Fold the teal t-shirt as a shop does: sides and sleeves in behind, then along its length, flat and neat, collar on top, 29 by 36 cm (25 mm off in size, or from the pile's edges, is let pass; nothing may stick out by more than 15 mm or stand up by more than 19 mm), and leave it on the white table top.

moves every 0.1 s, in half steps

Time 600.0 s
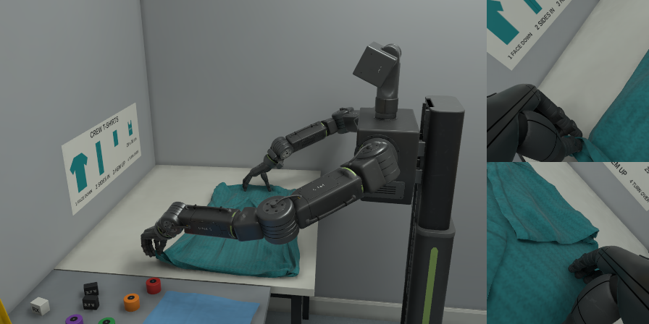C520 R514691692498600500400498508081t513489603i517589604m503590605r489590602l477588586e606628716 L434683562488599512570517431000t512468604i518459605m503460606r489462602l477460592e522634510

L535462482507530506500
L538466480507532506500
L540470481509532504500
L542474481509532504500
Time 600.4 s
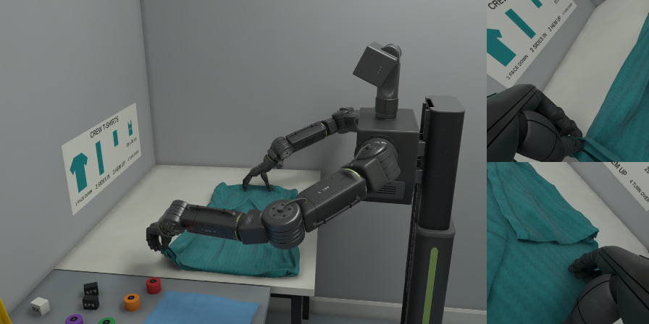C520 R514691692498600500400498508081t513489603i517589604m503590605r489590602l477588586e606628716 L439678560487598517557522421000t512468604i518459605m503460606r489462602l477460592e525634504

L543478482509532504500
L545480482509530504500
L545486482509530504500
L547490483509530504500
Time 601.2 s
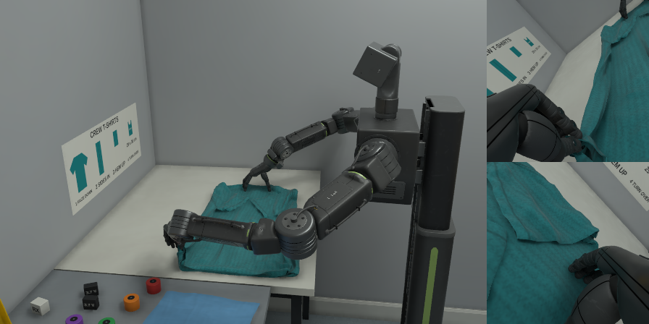C520 R514691692498600500400498508081t513490603i517589604m503590605r489590602l477588586e606628716 L454674555491595531527532409000t512468604i518459605m503460606r489462602l477460592e531636496

L535506490506520501500
L529506492504514501500
Lt506467481
Rt501501500 Lt506467482
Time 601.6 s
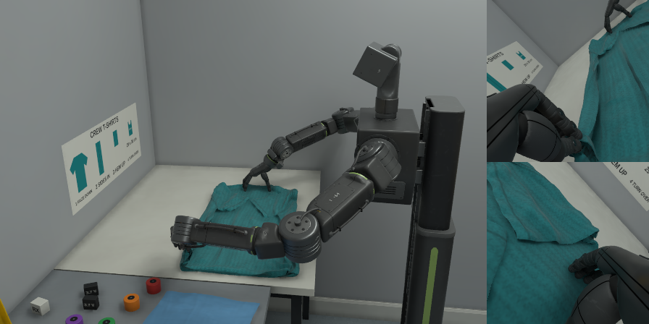C520 R514691692498600500400498508081t513490603i517589604m503590605r489590602l477588586e606628716 L459675554492594534518535408000t512468604i518460605m503460606r489462602l477460592e533637494

L506500499500502498500
Rt501501500m500499499
Rt500501500 L502498499
Rt500502500
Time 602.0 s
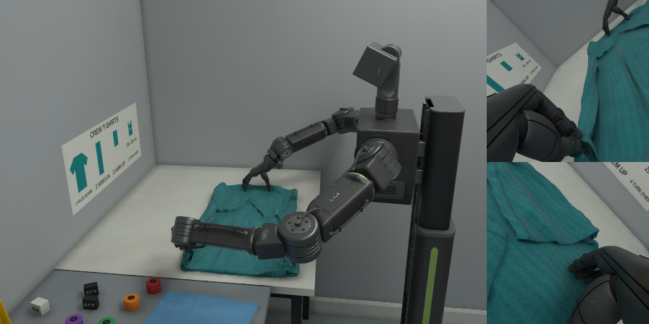C520 R514691692498600500400498508081t513491603i517589604m503589604r489590602l477588586e606628716 L459676554494594535518535408000t512468604i518459605m503460606r489462602l477460592e533637494

Li497518490
Rt500502500
Rm500500501
R502500500t500502500
hold
Rt500501501
Rm499500501
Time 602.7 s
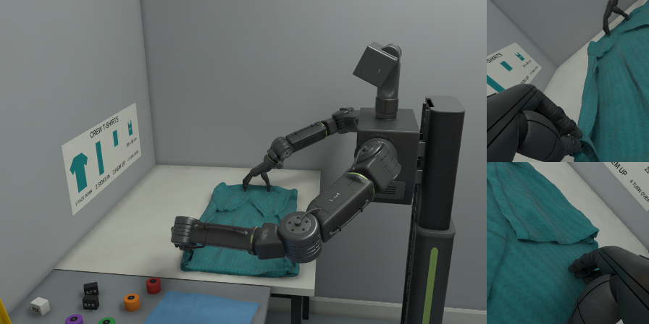C520 R514691692498600500400498508081t513494603i517589604m504589605r489590602l477588586e606628716 L459675554494594535518535408000t512467604i518459605m503460606r489462602l477460592e533637494

hold
hold
Rt500500499
hold
hold
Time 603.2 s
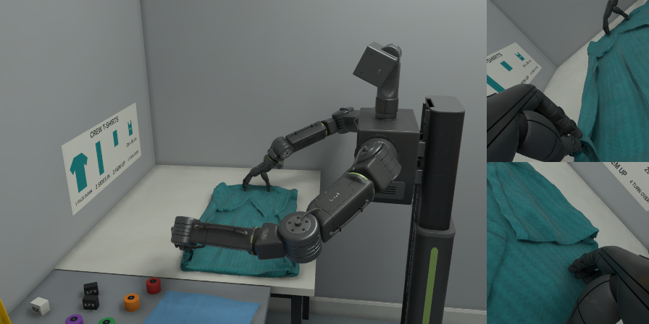C520 R514691692497600500400497508081t513494603i517589604m503590606r489590602l477588586e606628716 L459676554494594535518535408000t512467604i518459605m503460606r489462602l477460592e533637494

Rt500500501
Rt500497501
Rm500501499
Rt499496499
hold
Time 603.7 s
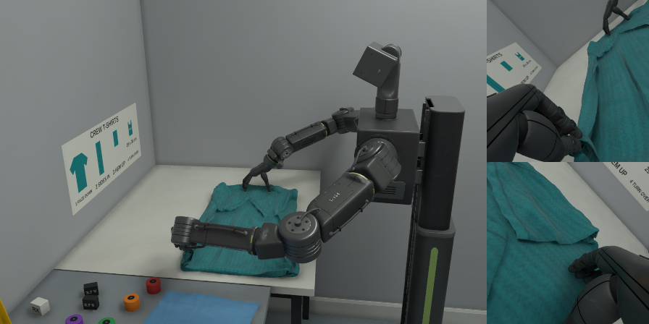C520 R514691692498600500400498508081t513490603i517589604m503590605r489590602l477588586e606628716 L459676554494594535518535408000t512467604i518459605m503460606r489462602l477460592e533637494

hold
hold
Rm499500500
hold
hold
hold
Rm500499501
Rt500501500
hold
Rt500502500
Rt500500501
hold
Rt500499500
hold
hold
hold
hold
hold
hold
hold
Rt501500500m499499500
Rt501501500
hold
hold
Rt500502500
Rt500503500
hold
Rt500502500
Rm500499500
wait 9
Rm499499501
hold
Rt499500501
hold
